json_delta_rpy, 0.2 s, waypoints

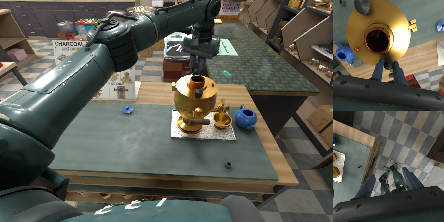R 335 -288 311, -1 0 -100, -57 -82 0, 72. L 630 135 248, 1 1 -100, 24 97 2, 25. Base. Head 23 44. Camera 105 33 545, 66 28 -70, 39 -92 0

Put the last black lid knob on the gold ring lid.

{"right": {"position": {"x": 0.0, "y": -0.2, "z": 0.0}}, "left": {"position": {"x": 0.4, "y": -0.9, "z": 0.0}, "rotation": {"roll": 0.0, "pitch": 0.0, "yaw": -0.5}, "grip": 0.21}}
